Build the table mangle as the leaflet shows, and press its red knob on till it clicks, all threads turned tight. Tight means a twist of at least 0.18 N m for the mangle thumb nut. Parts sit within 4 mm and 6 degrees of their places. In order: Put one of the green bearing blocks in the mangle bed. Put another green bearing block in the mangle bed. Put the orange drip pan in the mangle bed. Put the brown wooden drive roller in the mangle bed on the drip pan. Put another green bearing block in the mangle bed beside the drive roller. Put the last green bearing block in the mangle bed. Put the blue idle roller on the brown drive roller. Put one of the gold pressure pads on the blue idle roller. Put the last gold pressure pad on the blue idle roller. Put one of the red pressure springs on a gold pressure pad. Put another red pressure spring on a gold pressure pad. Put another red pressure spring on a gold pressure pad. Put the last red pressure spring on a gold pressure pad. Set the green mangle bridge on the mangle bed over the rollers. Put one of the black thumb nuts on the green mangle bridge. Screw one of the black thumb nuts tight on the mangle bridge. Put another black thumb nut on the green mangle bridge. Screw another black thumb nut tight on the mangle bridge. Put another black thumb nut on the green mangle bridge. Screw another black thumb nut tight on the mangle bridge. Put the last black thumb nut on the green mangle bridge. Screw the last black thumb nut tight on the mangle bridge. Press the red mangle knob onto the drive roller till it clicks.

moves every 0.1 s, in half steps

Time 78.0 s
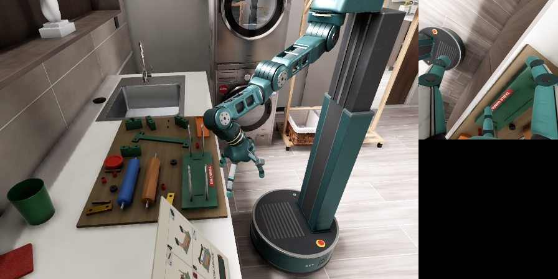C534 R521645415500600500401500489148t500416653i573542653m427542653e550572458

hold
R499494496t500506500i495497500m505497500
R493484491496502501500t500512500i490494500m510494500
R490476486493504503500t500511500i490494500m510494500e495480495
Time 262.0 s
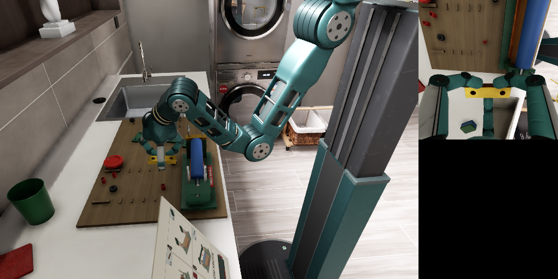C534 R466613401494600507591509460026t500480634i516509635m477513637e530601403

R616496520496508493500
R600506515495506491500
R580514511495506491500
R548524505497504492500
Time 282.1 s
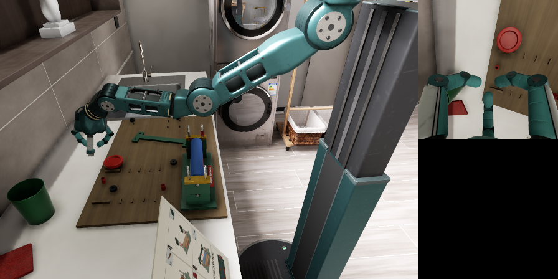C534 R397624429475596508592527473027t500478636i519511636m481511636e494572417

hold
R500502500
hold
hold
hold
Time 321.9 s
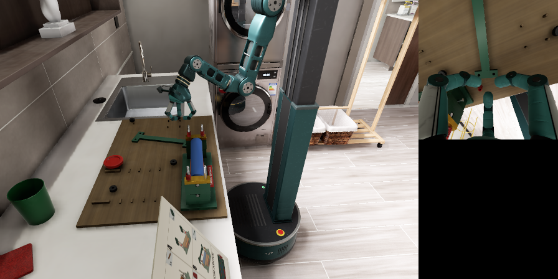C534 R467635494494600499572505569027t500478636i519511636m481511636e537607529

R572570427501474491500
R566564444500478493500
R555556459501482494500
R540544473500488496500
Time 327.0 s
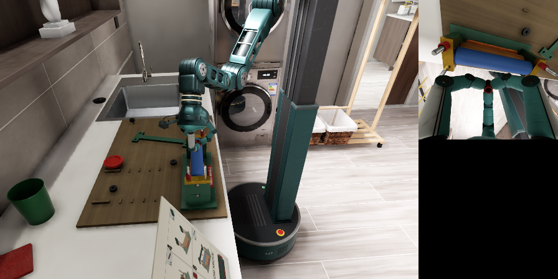C534 R490616420511598514520484597011t500486635i512507636m488507636e521581483

R531470395482486499500
R516472412479490508500
R508480432481492516500
R504494458486494515500
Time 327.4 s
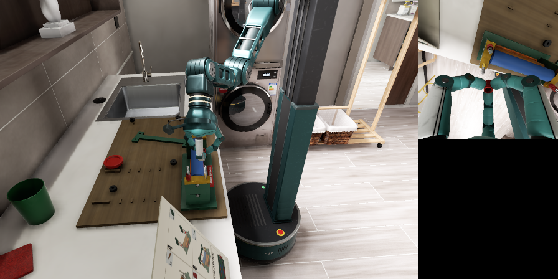C534 R494612402503600502513497599011t500486635i512507636m488507636e523573474

R505506480491496511500
R504510493
hold
hold
hold
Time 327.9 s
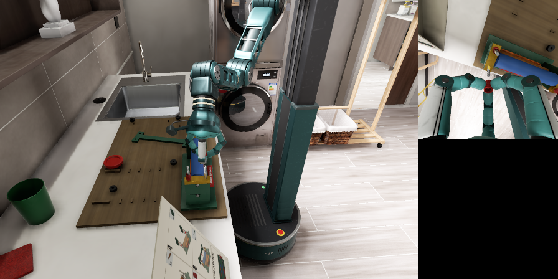C534 R494613400500600500512500599011t500486635i512507636m488507636e525574474

hold
hold
R499500502
hold
Ri494495495
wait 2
R500514500
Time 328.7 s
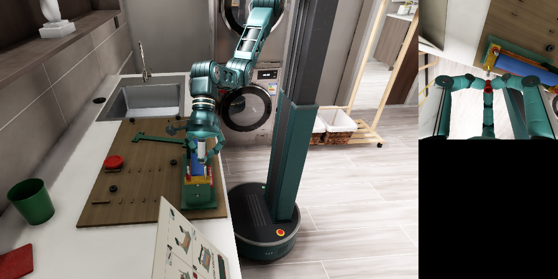C534 R494613401500600499512501599011t500486635i512507636m488507636e525574474

R500530500
R502530501
R500520500
R500514500
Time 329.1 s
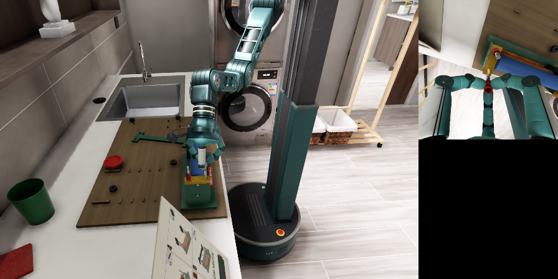C534 R494619401500600500512500599011t500486635i512507636m488507636e525576475

R500514500i494495495m506496497
R500518500
R500524500
R501536503i494495495m506496496
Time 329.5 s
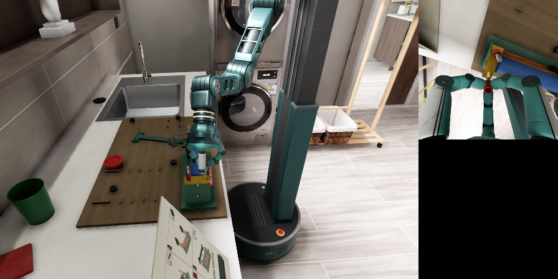C534 R494623401500600500512500599010t500486635i512507636m488507636e526577476

R500544500i494495495m506496496
R500544500i494495495m506496496
R500534500i494495495m506496496
R500520500i494495495m506496496
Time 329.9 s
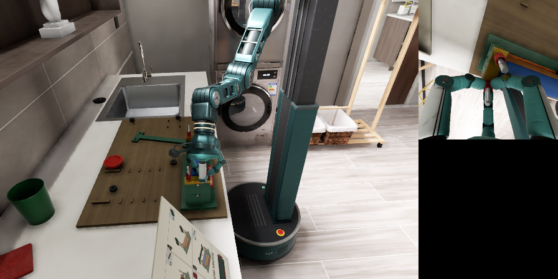C534 R494632401500600500512500599010t500486635i512507636m488507636e526578477

Ri494495495m506496496
Ri494495495m506496496
Ri494495495m506496496
Rt500503498i495496496m504497497
Rt500501499i498499499m502499499
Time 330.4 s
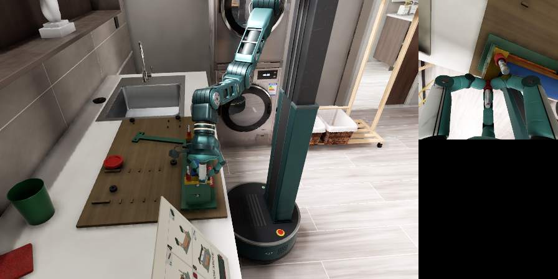C534 R494632401500600500512500599011t500486635i512507635m488507636e526578477

Rt500499500i501500500m499500500
Rt500499500i501501500
Rt500498500i502501500m498501500
Rt500498500i502501500m498501500
Rt500497500i503502500m497502500
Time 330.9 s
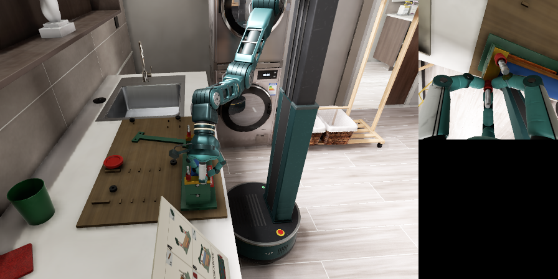C534 R494632401500600500512500599016t500483636i514508636m486508636e526578477

Rm497502500
hold
Rt500499501
R500496500
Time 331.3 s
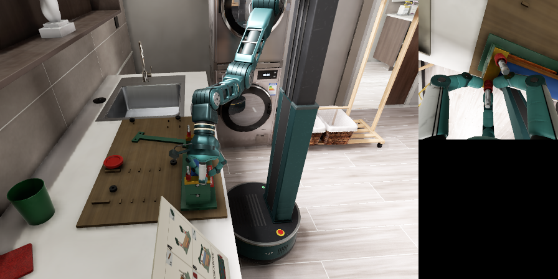C534 R494632401500600500512500599021t500481636i516509636m484510636e526578477

R499480502i501500501
R499458502
R502440501
R502434501
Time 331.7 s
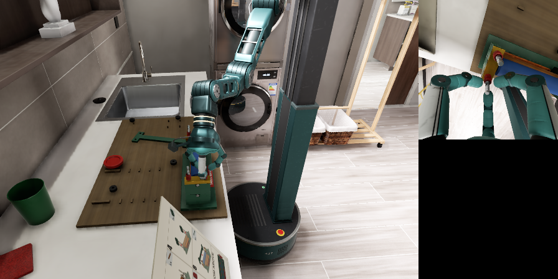C534 R494624401500600499512501599022t500481637i517510637m483510636e526577476

R500454500
R500484500502500501500
hold
hold
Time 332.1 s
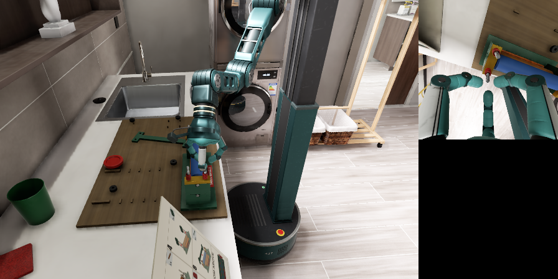C534 R494619401499600500512500599022t500481637i517510637m483510636e526576475

R489488507t500498500i502501500m498501500
R478476517t500492500i507504500m493504500
R459480533503502499500t500488500i511506500m489506500
R440492553
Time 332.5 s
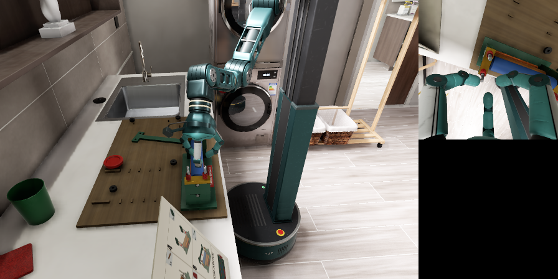C534 R489615404499600501512499599036t500473637i523513637m477513636e523576477

R423506570504502500500t500495500
R414518584504502500500
R415526594505502499500
R417530599
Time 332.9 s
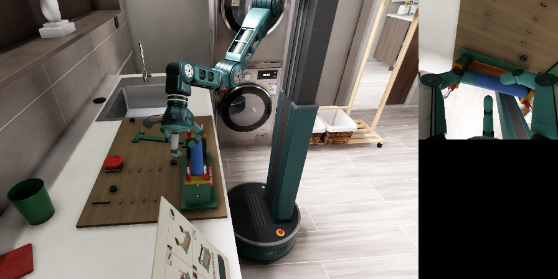C534 R472618421500600504514496599047t500468637i528516637m472516637e515579485

R424536603503502499500
R429538606503504499500
R436540611
R439540613
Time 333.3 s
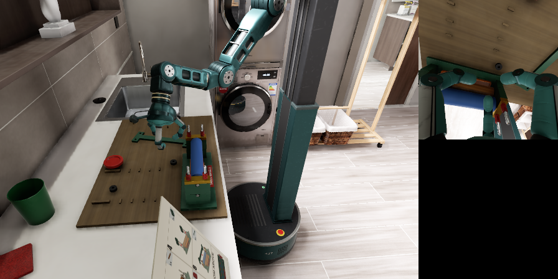C534 R457626444501600505515495599048t500468637i528516637m472516637e509584498

R447542615500502500500
R455546618
R463548620498504499500
R468548619
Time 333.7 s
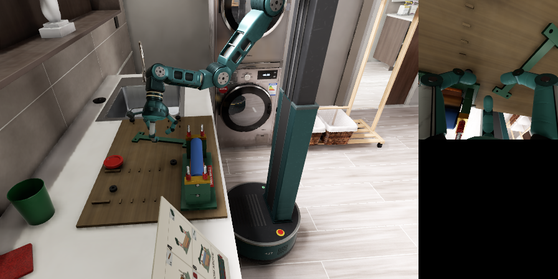C534 R447636469501600504517496598048t500468637i528516637m472516637e507590512

R475550616497504501500
R483552609497504501500
R491548593496504502500
R496542572496504502500
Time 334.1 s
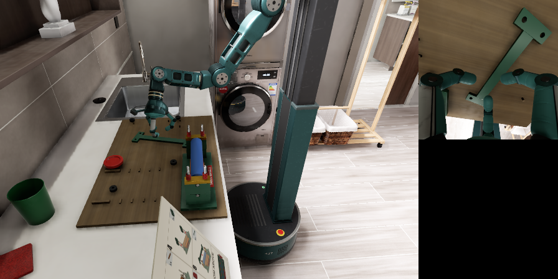C534 R443647492501600501520499598048t500468637i528516637m472516637e509595524

R501536549
R501530529
R500516512500500500500
hold
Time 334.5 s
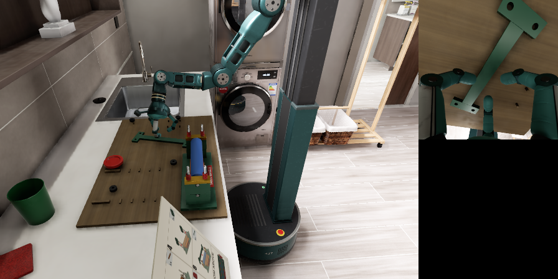C534 R443653499500600500521500598048t500468637i528516637m472516637e511596528

R500500500
hold
R502504501
R502524501
R502544501
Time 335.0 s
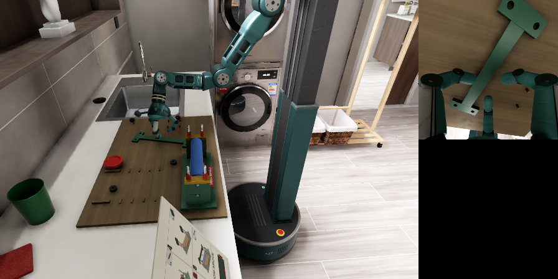C534 R443655500500600500521500598048t500468637i528516637m472516637e511596528

R500546500
R500538500
R500522500
hold
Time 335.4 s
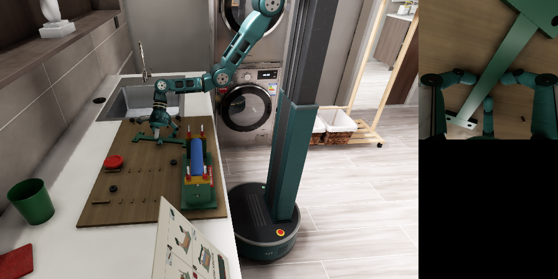C534 R443663500500600500521500598047t500468637i528516636m472516636e511596528

hold
R500502500500502500500t500502500i498499500m502499500
Rt500504500i496497500m504498500
hold
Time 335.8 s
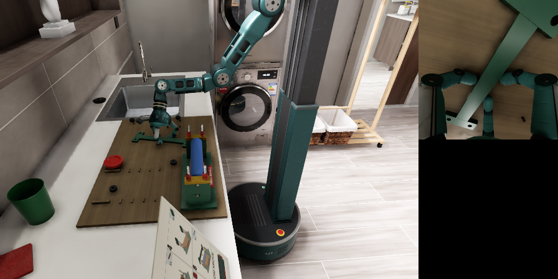C534 R443663500500600500522500598044t500470637i527515636m474515636e511596528

Rt500505500i496498500m504498500
Rt500505500i496498500m504498500
Rt500500499i499500500m504498500
Rt500499500m505497500
Ri501500500
Rm505497500
Rm505497500
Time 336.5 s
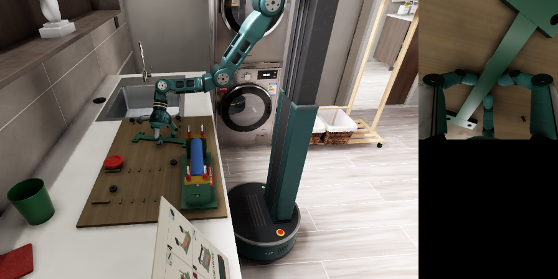C534 R443663500500600500522500598038t500470637i524514637m479512637e511596528

hold
Rm505497499
Rt500505498i495497498m505497497
Rt500512494i487493492m513493491
Rt500517491i481489487m519489485
Rt500518490i483490488m520488484
